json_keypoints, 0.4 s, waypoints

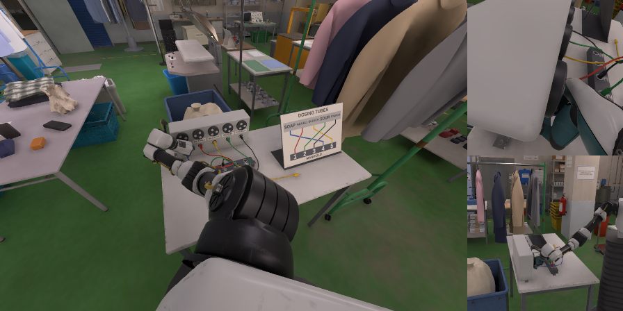R 428 -627 883, 28 -26 -92, -87 -48 -13, 0, tips 15 37 104, 18 59 107, 6 45 62, -10 44 56, -22 42 50. Base. Head -76 46. Camera 12 -81 1512, 17 -67 -72, -97 -25 1
{"arm": {"points": [394.3, -595.7, 993.8, 437.1, -622.3, 884.5, 419.7, -631.9, 881.8], "thumb": [14.8, 36.9, 104.3], "index": [18.3, 59.0, 107.2], "middle": [6.4, 44.8, 62.2], "ring": [-10.0, 43.7, 55.7], "little": [-22.0, 41.6, 50.5]}, "base": [0.0, 0.0, 0.000], "head": [-1.321, 0.801]}

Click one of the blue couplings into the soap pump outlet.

{"arm": {"points": [395.9, -605.3, 995.5, 439.5, -631.9, 886.5, 422.3, -641.7, 883.8], "thumb": [21.1, 55.4, 93.1], "index": [22.7, 39.0, 94.3], "middle": [6.4, 44.9, 62.0], "ring": [-9.7, 42.6, 55.9], "little": [-21.8, 42.5, 49.5]}}
